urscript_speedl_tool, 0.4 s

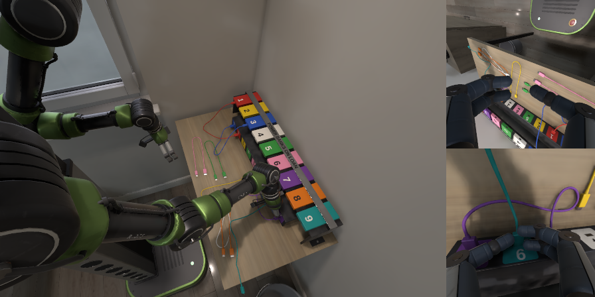R 204 884 338, 9 97 21, -41 -16 90, 7, tips 0 -17 129, 12 4 130, -12 10 129. L -195 743 475, 40 82 -42, -28 54 79, 25, tips 0 22 130, 12 -20 130, -12 -21 131. Base. Camera 910, 1 82 58, 100 -1 0

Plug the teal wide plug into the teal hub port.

speedl(in_tool([0.015, 0.002, -0.004, 0.00, 0.00, 0.00]), a=5) # right
rq_move(255) # right
set_thumb([0.000, 0.000, 0.000]) # right
set_index([0.000, 0.000, 0.000]) # right
set_middle([0.000, 0.000, 0.000]) # right
speedl(in_tool([-0.001, 0.000, 0.000, 0.00, 0.00, 0.00]), a=5) # left
rq_move(204) # left
set_thumb([0.000, 0.000, 0.000]) # left
set_index([0.000, 0.000, 0.000]) # left
set_middle([0.000, 0.000, 0.000]) # left
set_base([0.000, 0.000, 0.000])
